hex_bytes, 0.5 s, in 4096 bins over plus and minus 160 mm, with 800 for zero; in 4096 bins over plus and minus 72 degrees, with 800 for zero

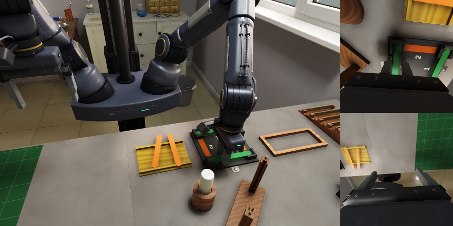R -292 282 414, 0 100 0, -97 0 -24, 110. L 172 515 439, 0 100 0, -24 0 97, 26. Base. Camera 547, 0 61 79, 100 -1 0

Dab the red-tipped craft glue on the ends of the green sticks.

8008008008008008000008D17235A87FE8015E09D6800800800
